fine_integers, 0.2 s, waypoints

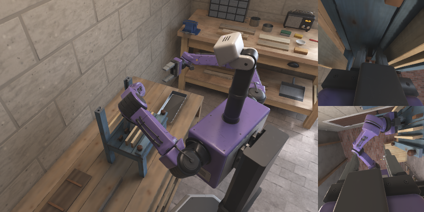R 528 -124 410, -9 100 0, 0 0 -100, 66. L 512 175 220, -19 51 -84, -94 -34 0, 28. Base. Camera -212 657 1196, 51 -51 -69, -70 -71 0
52761,-12391,40991,-15693,-732,721,6620,51184,17485,21980,-22395,15656,6714,2796,0,0,0

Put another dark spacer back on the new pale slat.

52752,-12399,40995,-15691,-733,720,6620,51170,17524,21928,-22361,15698,6691,2796,-21,-1,2
